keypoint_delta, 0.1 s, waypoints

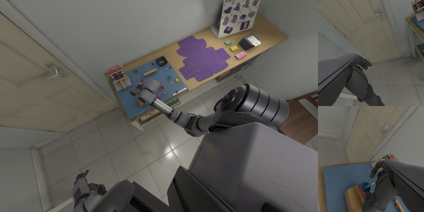R -145 763 329, 0 100 0, -91 0 40, 24, tips 16 19 108, 23 73 109, 5 43 74, -11 40 66, -27 38 59. L -347 695 -182, 0 100 0, 86 0 -51, 96, tips 15 12 123, 26 -105 124, 5 -106 125, -16 -106 122, -40 -102 103. Base. Camera 1710, 0 95 32, 100 0 0

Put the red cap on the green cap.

R528466522504501499496501503t500500500i500500500m500500500r500500499l500500499 L500500500 B499500500
